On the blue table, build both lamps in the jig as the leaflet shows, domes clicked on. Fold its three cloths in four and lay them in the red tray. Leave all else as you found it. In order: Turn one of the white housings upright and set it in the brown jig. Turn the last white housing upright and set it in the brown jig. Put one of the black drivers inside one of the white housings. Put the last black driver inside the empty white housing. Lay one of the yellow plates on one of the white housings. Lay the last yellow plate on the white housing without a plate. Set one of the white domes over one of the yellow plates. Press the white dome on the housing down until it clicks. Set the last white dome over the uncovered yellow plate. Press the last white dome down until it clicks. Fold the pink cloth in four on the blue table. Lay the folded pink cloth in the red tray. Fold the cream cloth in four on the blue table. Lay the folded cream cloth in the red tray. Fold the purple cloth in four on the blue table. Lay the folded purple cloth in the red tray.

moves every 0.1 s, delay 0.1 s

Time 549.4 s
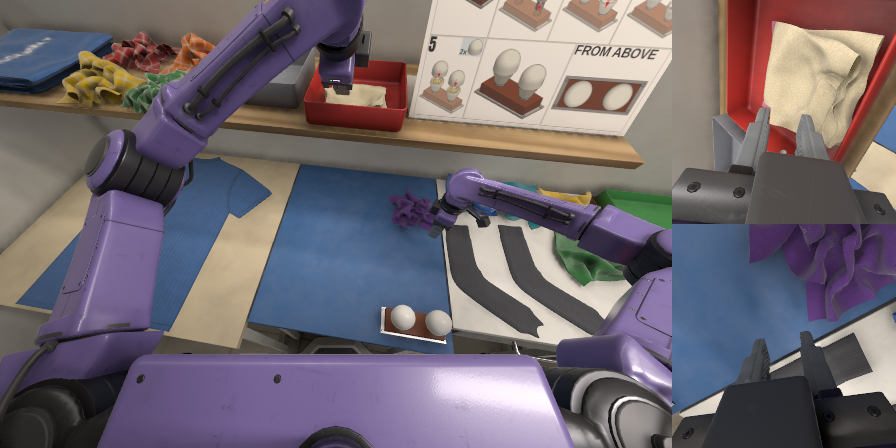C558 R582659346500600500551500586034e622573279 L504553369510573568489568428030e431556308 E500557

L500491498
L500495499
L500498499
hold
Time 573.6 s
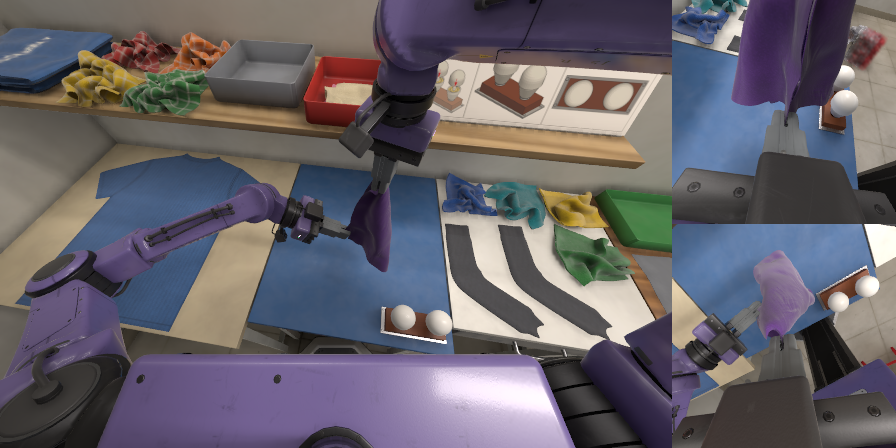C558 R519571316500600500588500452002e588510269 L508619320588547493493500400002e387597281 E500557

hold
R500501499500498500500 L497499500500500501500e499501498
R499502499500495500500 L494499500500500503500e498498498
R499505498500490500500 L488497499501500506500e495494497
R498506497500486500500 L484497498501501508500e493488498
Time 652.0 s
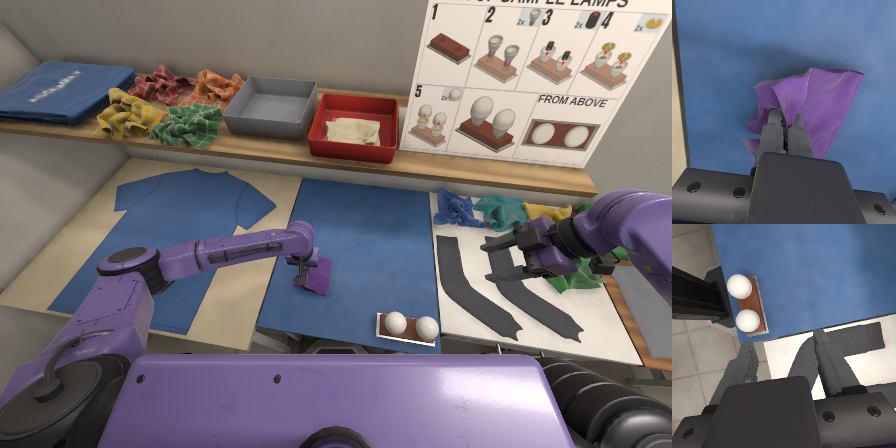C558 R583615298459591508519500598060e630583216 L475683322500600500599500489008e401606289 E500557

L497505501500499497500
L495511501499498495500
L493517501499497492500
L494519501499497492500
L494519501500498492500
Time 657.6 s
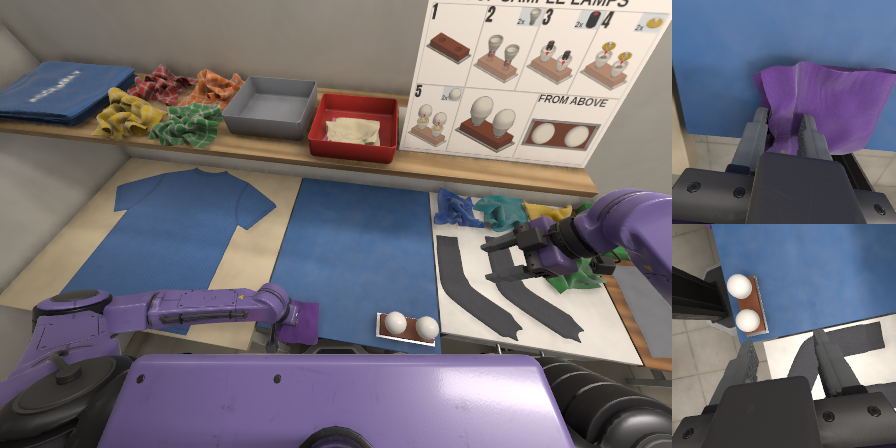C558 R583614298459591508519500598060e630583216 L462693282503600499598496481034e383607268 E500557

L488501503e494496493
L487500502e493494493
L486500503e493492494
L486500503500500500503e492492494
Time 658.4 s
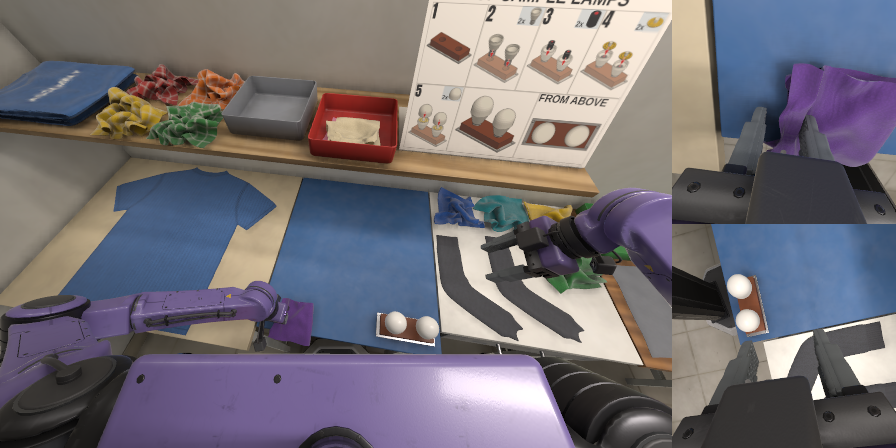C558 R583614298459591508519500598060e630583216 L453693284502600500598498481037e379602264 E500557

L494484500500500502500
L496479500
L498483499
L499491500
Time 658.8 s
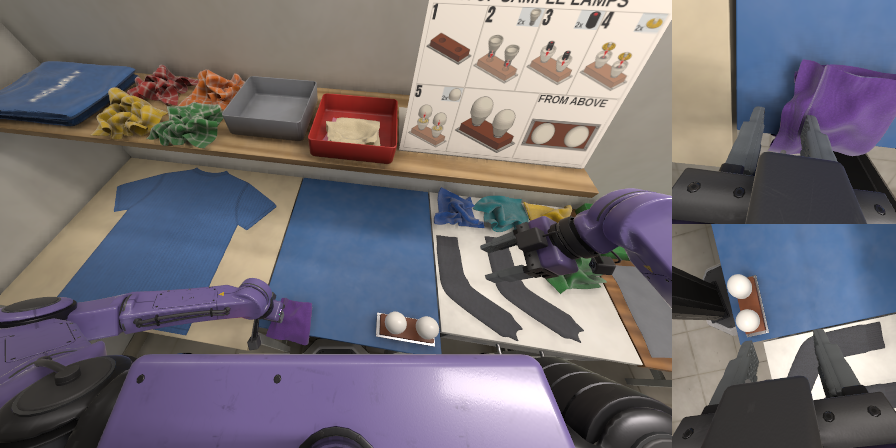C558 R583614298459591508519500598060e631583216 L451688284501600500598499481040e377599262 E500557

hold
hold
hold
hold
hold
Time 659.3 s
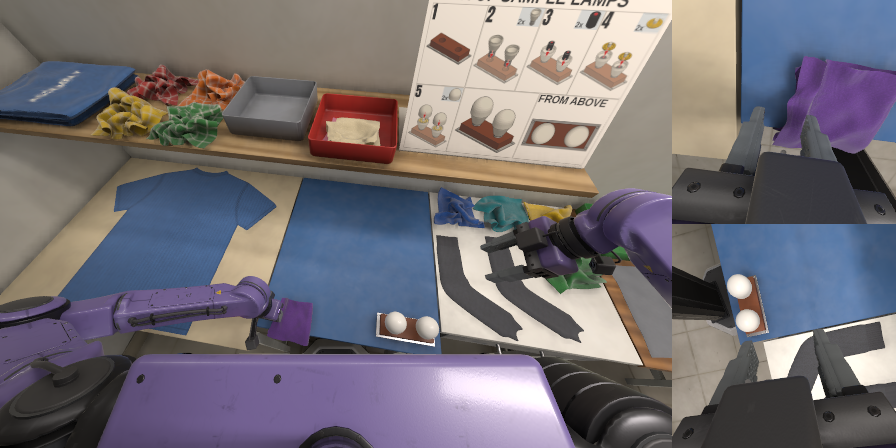C558 R583614298459591508519500598060e630583216 L451686284500600500598500481040e376598262 E500557

hold
L500499499501502501510
L501498499501504502500
L502496497502507503500
L503495497502509504500
L504493496502512505500
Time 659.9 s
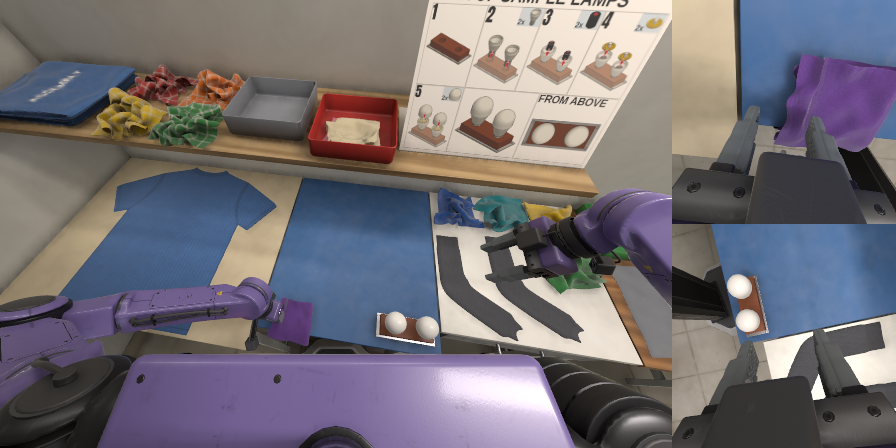C558 R583614298459591508519500598060e631583216 L451685283498600501597502476050e377599263 E500557

L504493496503513506500
L504492496503514507500
L504492495503514507500
L504492496503515507500e508510506
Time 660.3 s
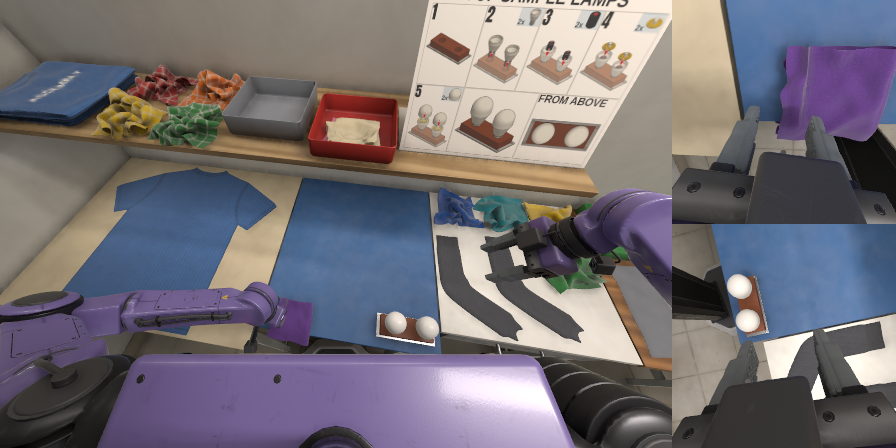C558 R583614298459591508519500598060e630583216 L452682282491599505592510461050e379601266 E500557

L504492495503515507500
L505492495503515507500
L505492495504514506520
L504494496504514506500
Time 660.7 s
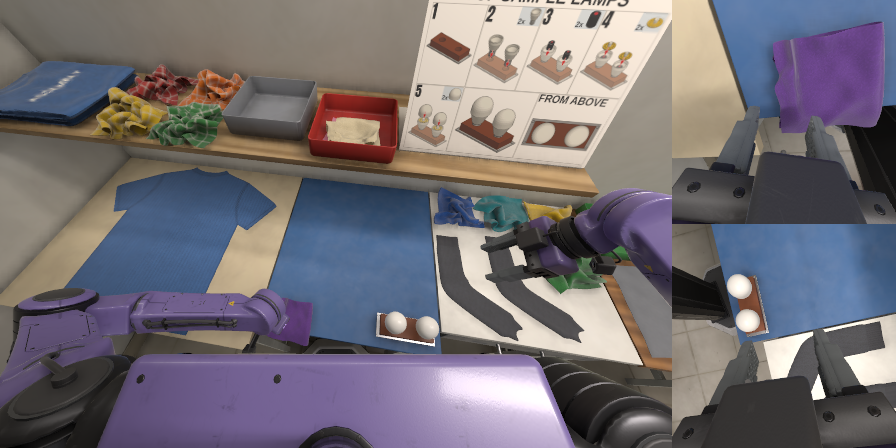C558 R583614298459591508519500598060e631583216 L454679280484598511582519446050e382604269 E500557

L504496496505514506500
L504498495506514505500
L504499495507514505500
L503500494507514504500
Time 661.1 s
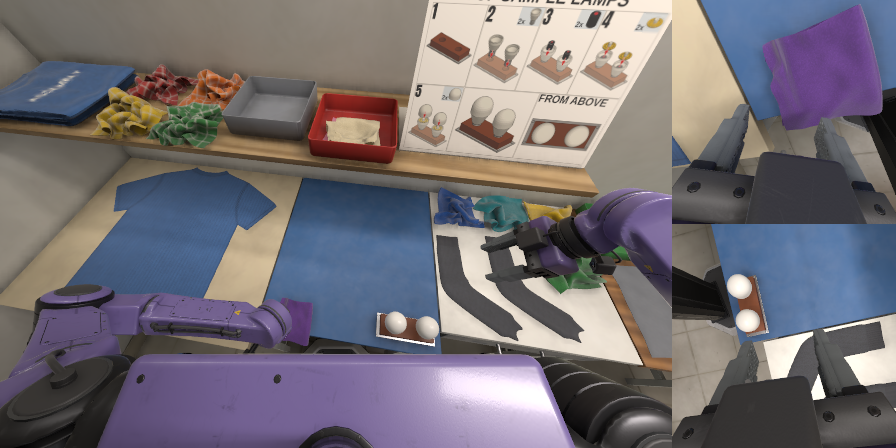C558 R583614298459591508519500598060e630583216 L455678279481596521570528434070e385607270 E500557

L504500495508514504500
L504500495508513504500
L504500495508513505500e505511497
L504500494507514505500
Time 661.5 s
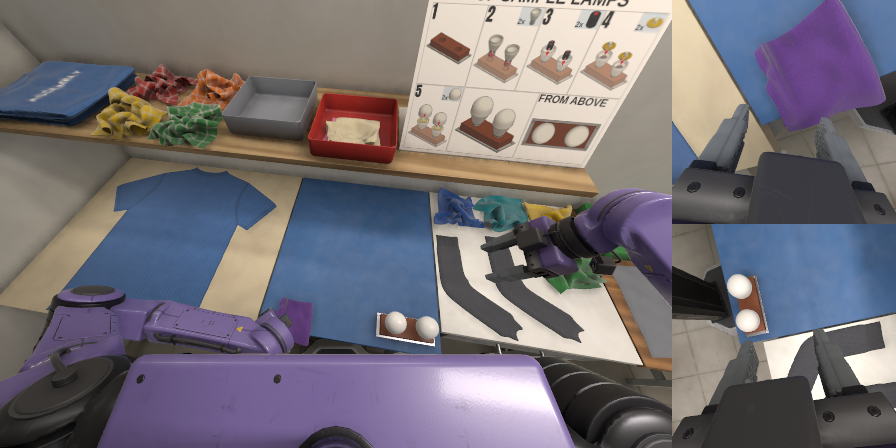C558 R583614298459591508519500598060e631583216 L457678277480592533556538427070e387610270 E500557

L504500494507514505500
L504500494507514504500
L504500495507514504500
L504500495507514504500
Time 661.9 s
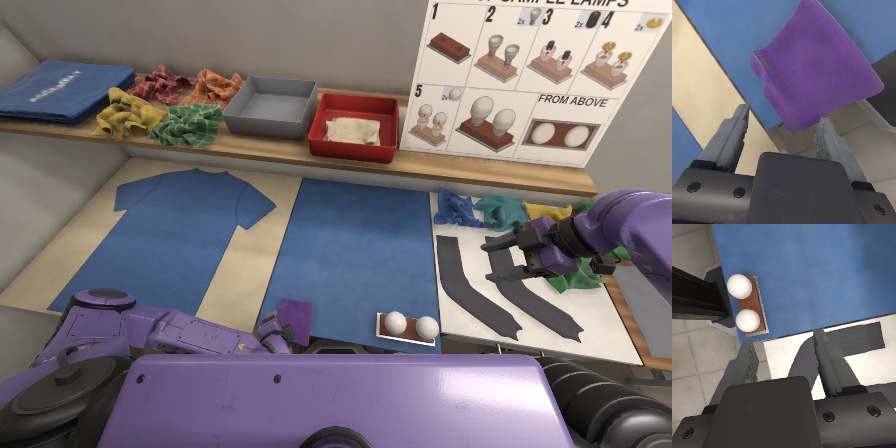C558 R583614298459591508519500598060e630583216 L458678275481588544541548422070e389612270 E500557

L505500495508514504500
L505500494508513504500
L504500494508513504510
L504501494508513504500
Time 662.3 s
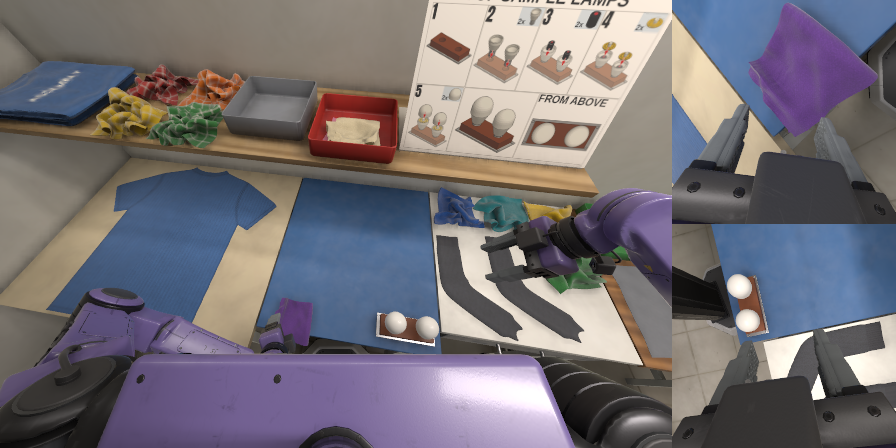C558 R583614298459591508519500598060e630583216 L460678273486582555525557422070e391615271 E500557

L503503495508513503500e511501513
L503505495509513502500e515500519
L503506496510513501500e518499522
L503507495510513500500e519501520
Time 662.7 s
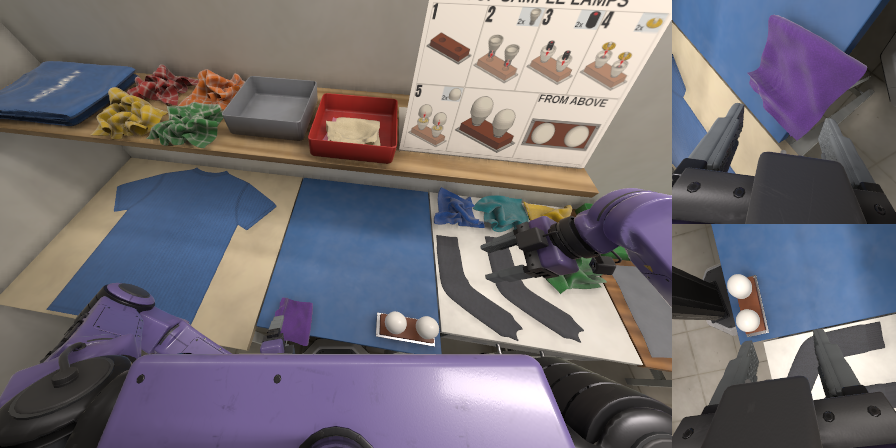C558 R583614298459591508519500598060e631583216 L461679271492575565510566425080e396615276 E500557

L503507495510512500500e520502518
L502507494510512500500e522504516
L502508495510512500500e523505514
L502509495510512500500e523506512
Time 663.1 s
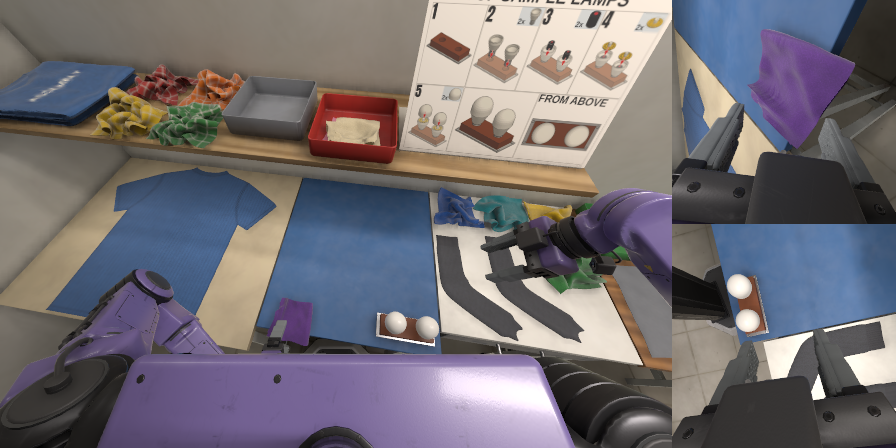C558 R583614298459591508519500598060e630583216 L462681270503566575499575434080e403616282 E500557

L502511495509511500500e523507510
L502516496507508500500e525508508
L501521498504505500500e525508507
L501522500e523507505
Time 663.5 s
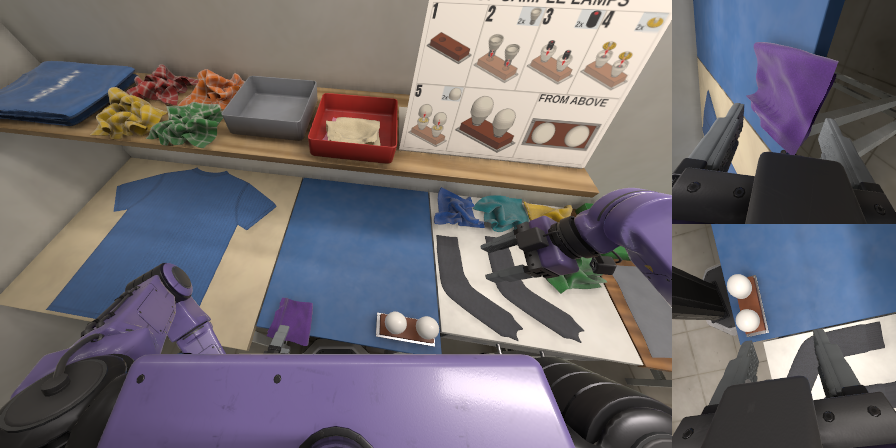C558 R583614298459591508519500598060e631582216 L463686268513558580492581443080e412619285 E500557

L500519500e518505504
L500512500
hold
hold
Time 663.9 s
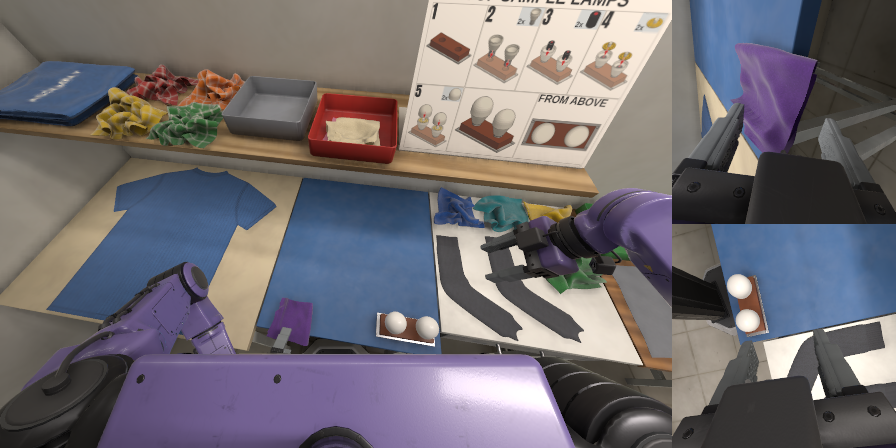C558 R583614298459591508519500598060e630583216 L463692268514557581491582443080e416620286 E500557

hold
L501504501
L501508504e511501504
L502511509e518498509
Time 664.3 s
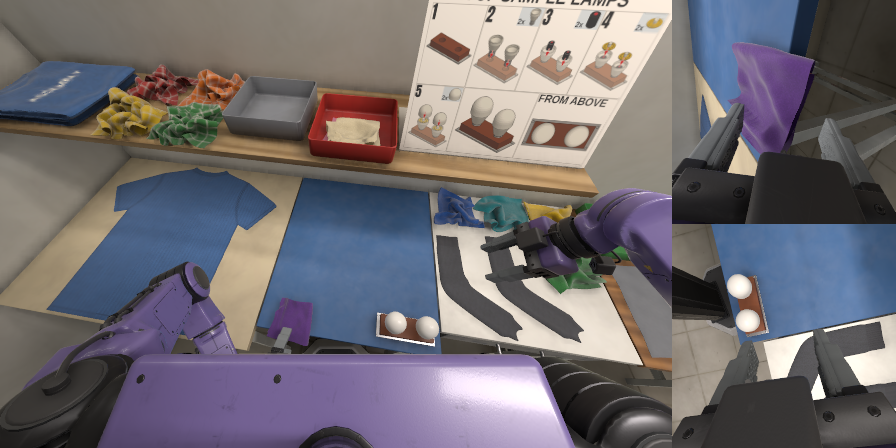C558 R583614298459591508519500598060e631583216 L463693269514558581491582443080e417620287 E500557

L502510514e524494515
L504506518e525489517
L504503521e521487517
L504500519
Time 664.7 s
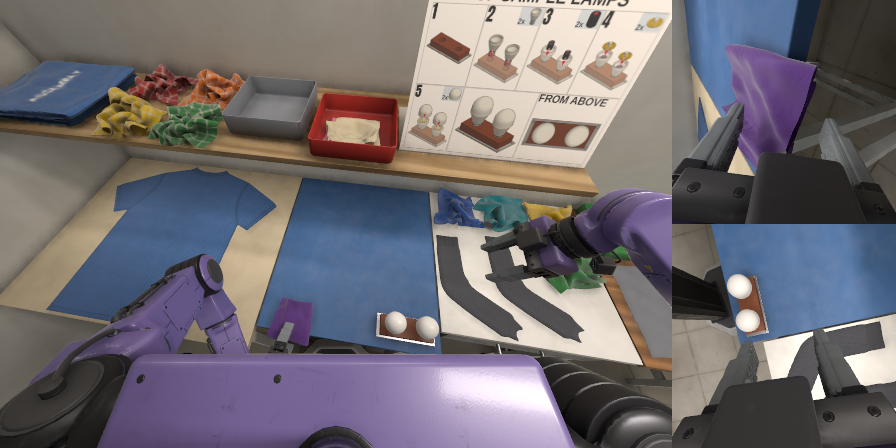C558 R583614298459591508519500598060e630583216 L464696274514558581491582443080e425617292 E500557

L503499516
L502497510
L501496505
L500496501
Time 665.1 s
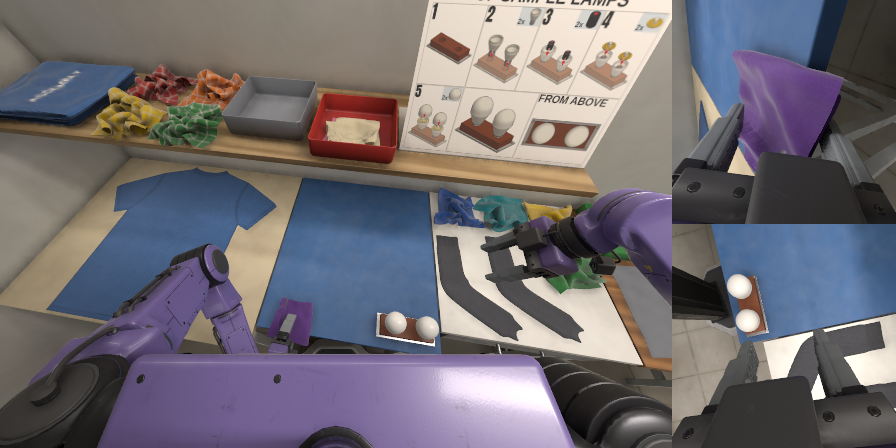C558 R583614298459591508519500598060e630583216 L465695279514558580491582443080e427614295 E500557

L499495499500500500494
L499495497
L499494494500500500490
L499493492
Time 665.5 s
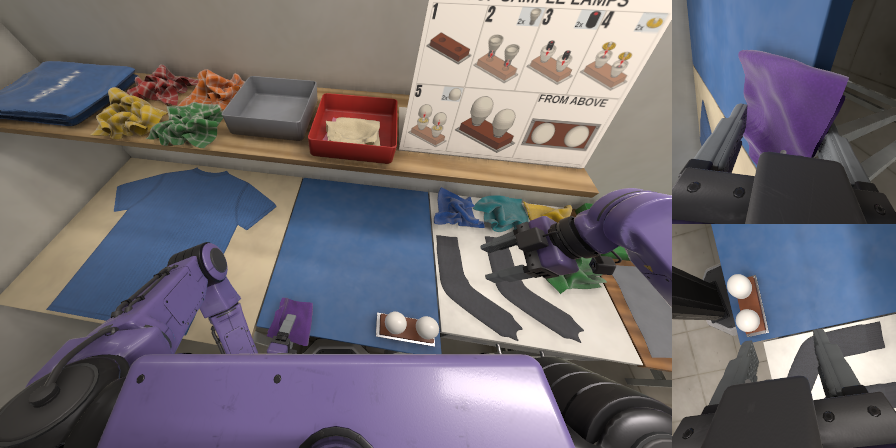C558 R583614298459591508519500598060e630583216 L465694278514558580491582443064e427614295 E500557

L498493492501500500490
L498493493
L499494494500500500492
L499495496500500500500
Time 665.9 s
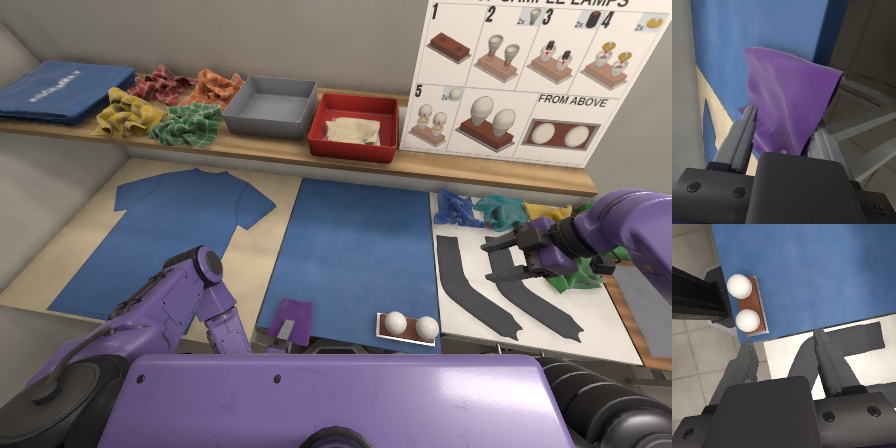C558 R583614298459591508519500598060e630583216 L464691275514557581491582443046e424615294 E500557

L500496497
hold
hold
hold
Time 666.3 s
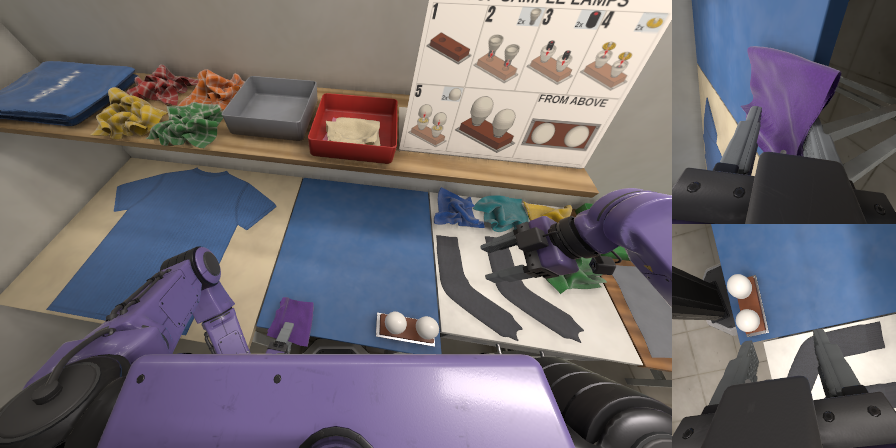C558 R583614298459591508519500598060e630583216 L464690274514558581491582443046e423615293 E500557

L500500500500500500494
hold
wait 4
L500499501500500500494
L500498502500500500488
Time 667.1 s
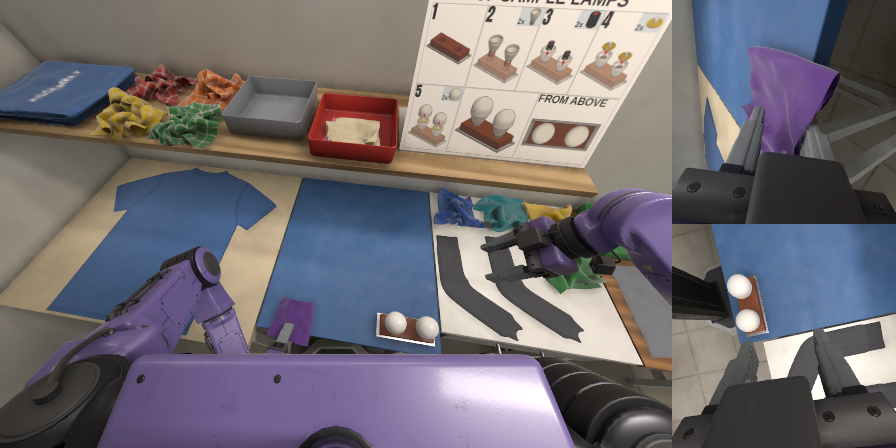C558 R583614298459591508519500598060e630583216 L464690274514558581491582443040e423615293 E500557

L500498502
L500499501500500500494
L500501500
L500502499500500500494
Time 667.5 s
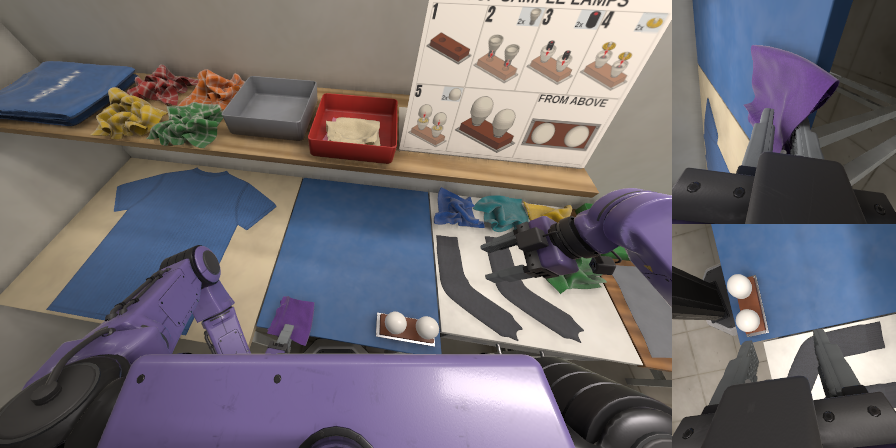C558 R583614298459591508519500598060e630583216 L464689275514558581491582443022e423614294 E500557

L499503498
L499503497500500500497
L499503497
L500503498
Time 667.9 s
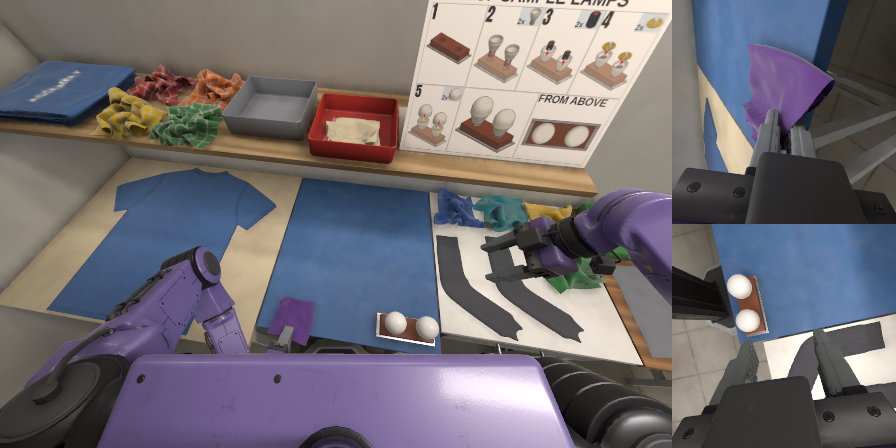C558 R583614298459591508519500598060e630583216 L464690274514558581491582443013e423615293 E500557

L500503498
L500503498
hold
hold
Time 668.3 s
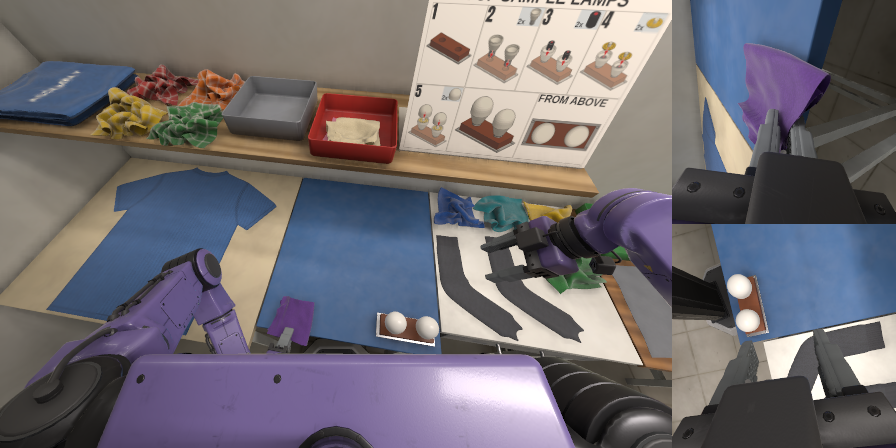C558 R583614298459591508519500598060e630583216 L464692274514558581491582443013e423616292 E500557

hold
L500501499500500500493
L500502499500500500493
L500503498
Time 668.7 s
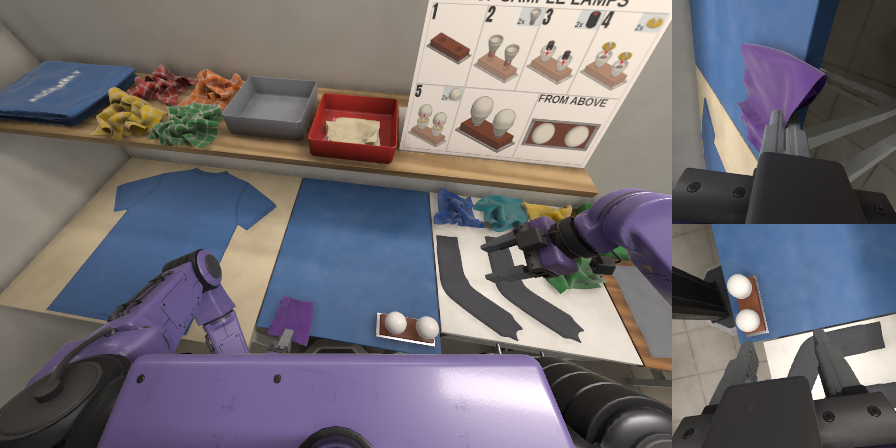C558 R583614298459591508519500598060e630583216 L464692273514558581491582443004e423616292 E500557

hold
L499501499
hold
hold
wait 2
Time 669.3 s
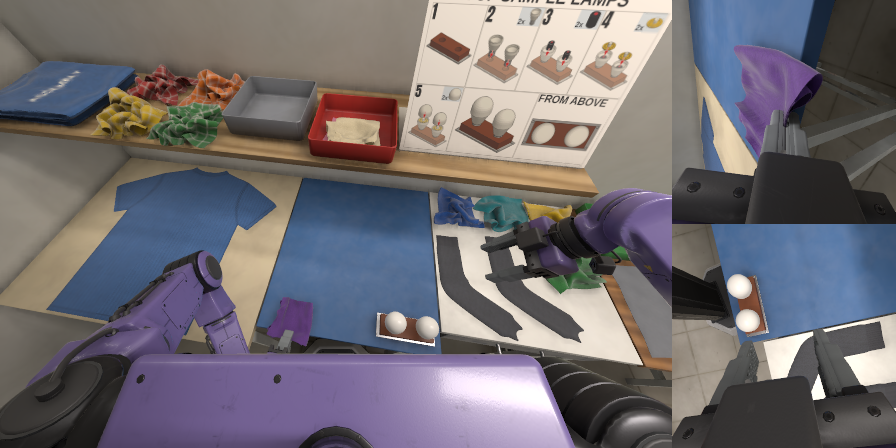C558 R583614298459591508519500598060e630583216 L464692273514558581491582443004e423617292 E500557

L501497501
L501493503501500500500
L502487507
L503483510
L504479512502500500500
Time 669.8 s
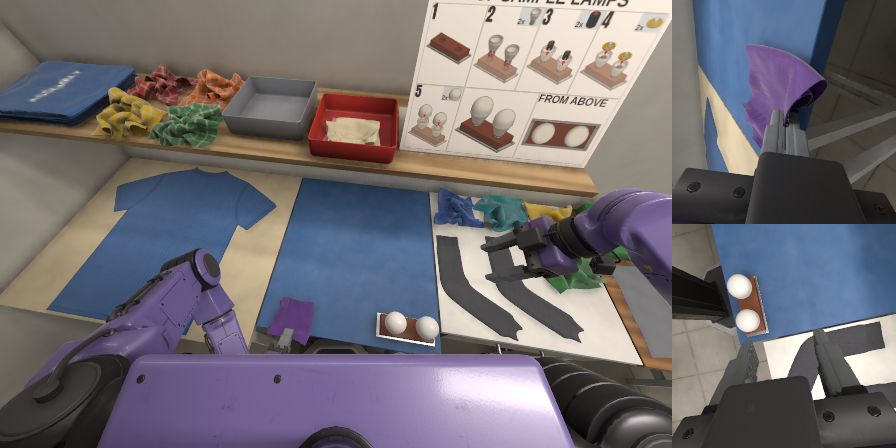C558 R583614298459591508519500598060e630583216 L464690274514557581491582444004e423616293 E500557

L505476514
L506475516503500499500
L508474517
L508476517502499500500
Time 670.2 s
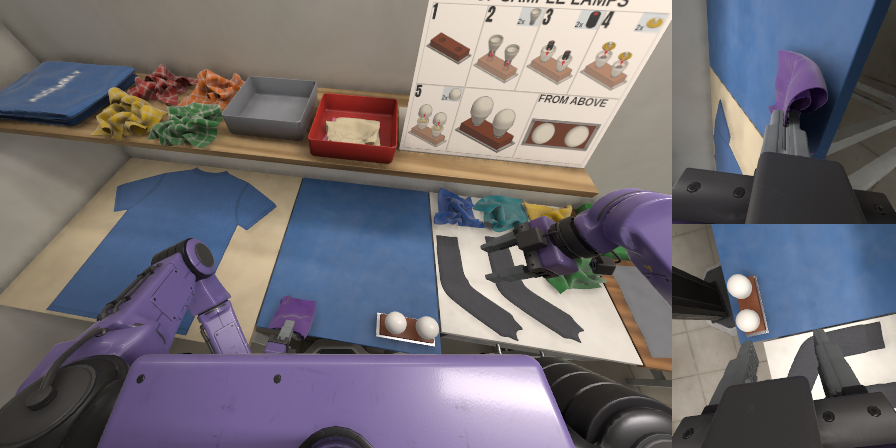C558 R583614298459591508519500598060e630583216 L466681279514555582491583446004e420611296 E500557

L508477518501499500500
L509478519
L509479519500500500500
L510481518499500500500
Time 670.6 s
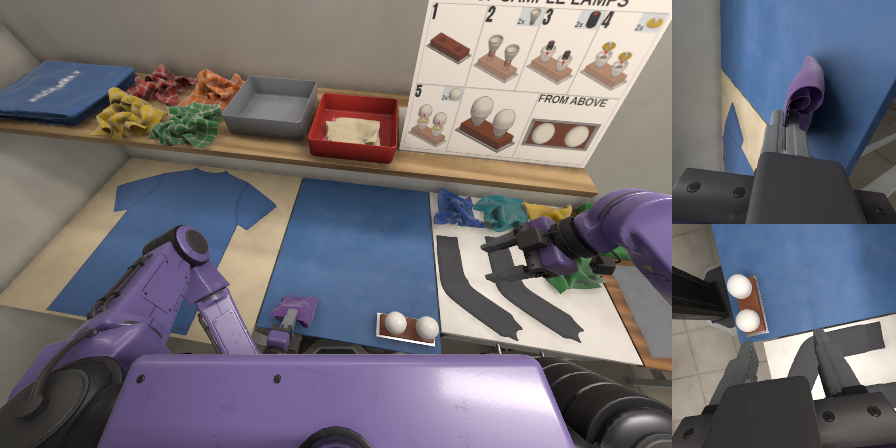C558 R583614298459591508519500598060e630583216 L470672287513554583492584446004e420602301 E500557

L508484516
L507488513499500500500
L505491509
L502495505499499500500
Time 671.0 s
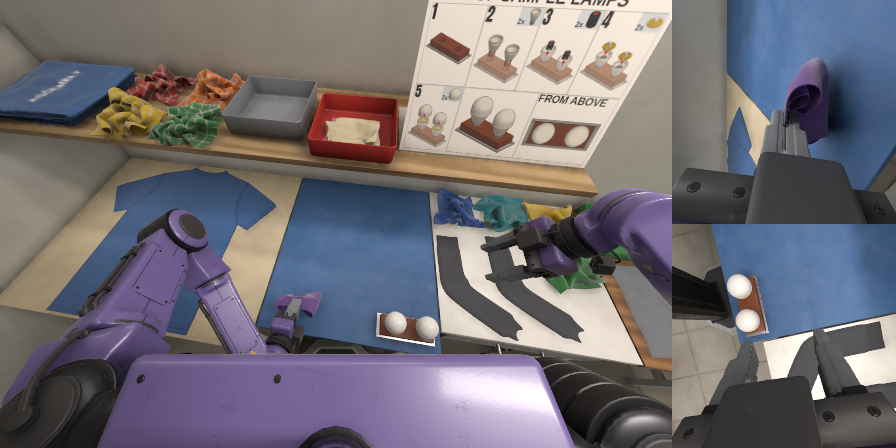C558 R583614298459591508519500598060e630583216 L472668291513556582492583445004e421596304 E500557

hold
hold
hold
hold
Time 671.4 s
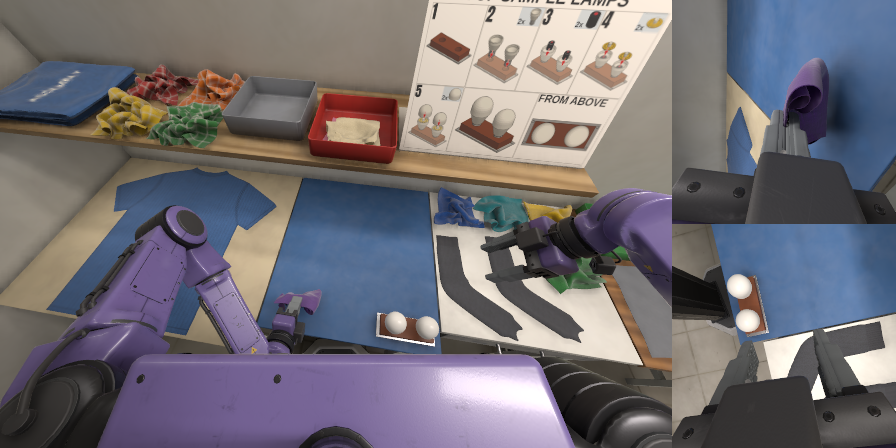C558 R583614298459591508519500598060e630583216 L472667292512556582492583444004e421594304 E500557

L503499505499500500500
L506497510498500501500
L511494518496500501500
L514492523494500501500
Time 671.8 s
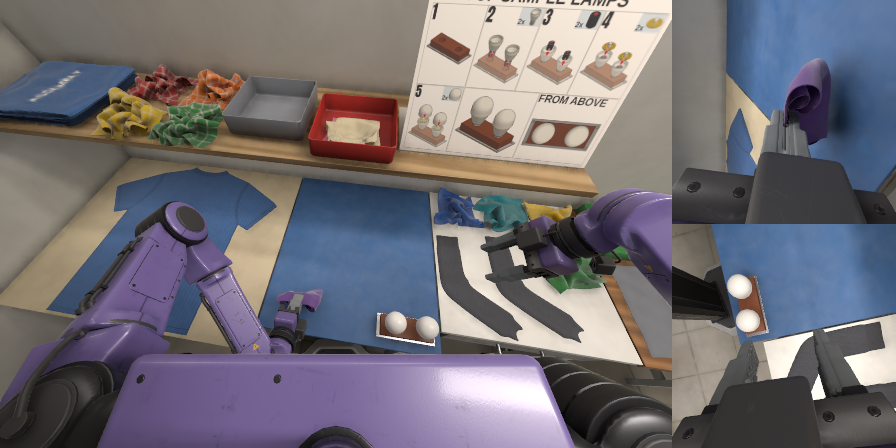C558 R583614298459591508519500598060e631583216 L474666295512558581491581443004e423590306 E500557

L519489529492500501500
L521488532489500502500
L522487534487500502500
L522486534486500502500
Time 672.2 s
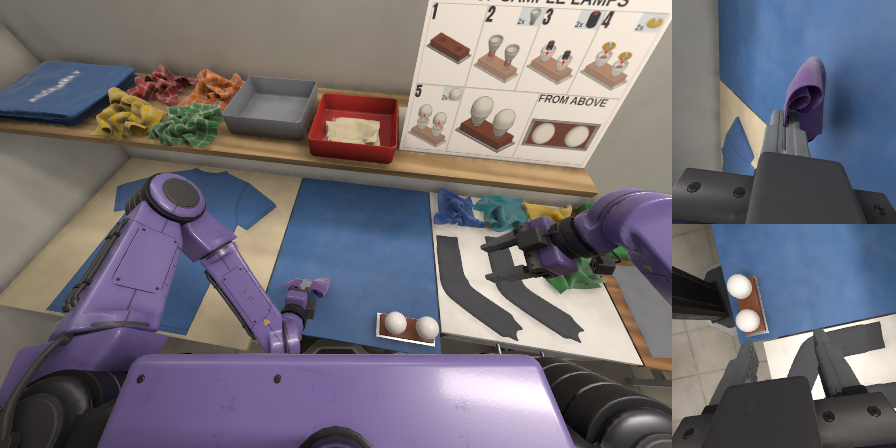C558 R583614298459591508519500598060e630583216 L481662306511567573490574434004e428572310 E500557

L522485533485500502500
L521483532484500502500
L519480528484500502500
L516477524484500502500
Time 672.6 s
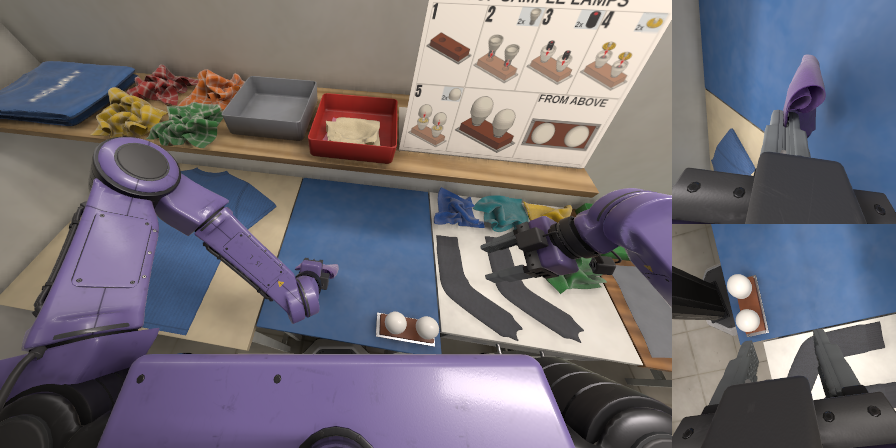C558 R583614298459591508519500598060e630583216 L487658316509578562488562423004e427559309 E500557

L513473519484500502500e487471490
L510470515484500502500
L509468513484500502500
L508468512484500502500
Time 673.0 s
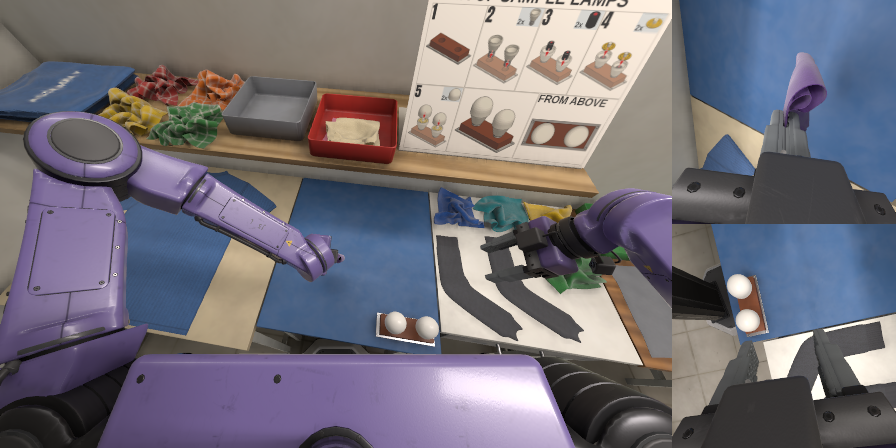C558 R583614298459591508519500598060e630583216 L492648323506589545487546412004e423548305 E500557

L508466511485501502500
L507464509487501502500e492487492
L505461506490500501500e491488491
L502458503492500501500e491487490
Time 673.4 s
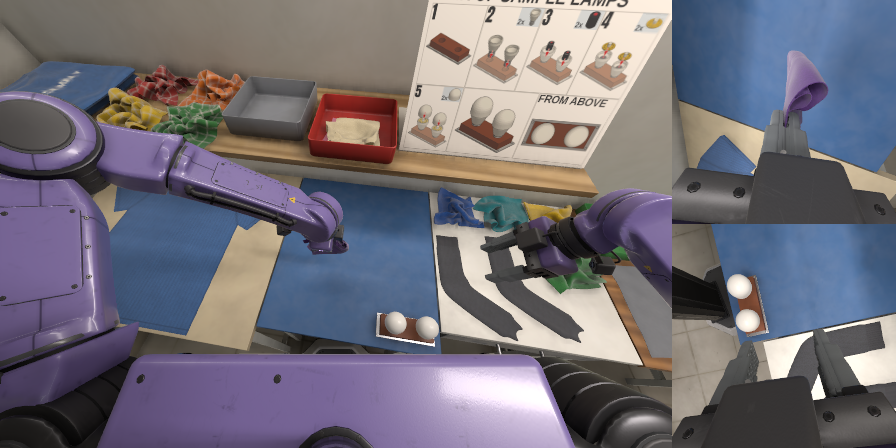C558 R583614298459591508519500598060e630583216 L495636327505595530486530406004e421541301 E500557

L500456501494500501500e491484488
L500454500495500501500e492483488
L500454500495500501500e493484488
L500454500496500501500e495484488
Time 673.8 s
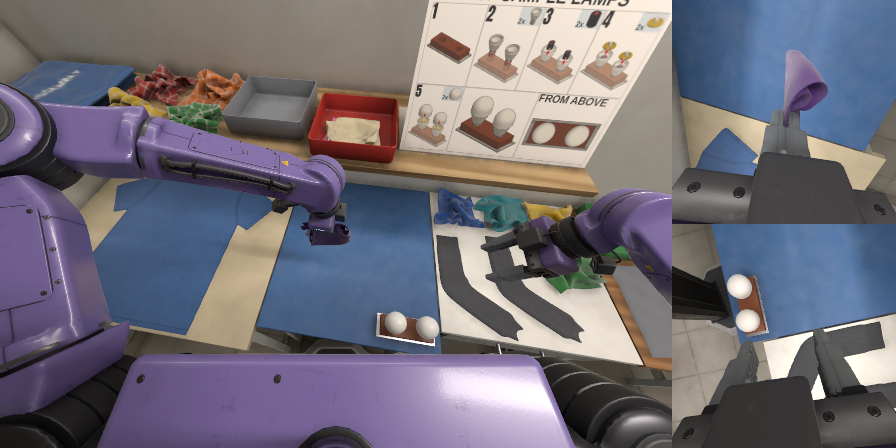C558 R583614298459591508519500598060e631583216 L495618327504598522486522404004e417534297 E500557

L500454500497500501500e495484488
L500454501499500500500
L500454500502500500500
L499454500505500499500
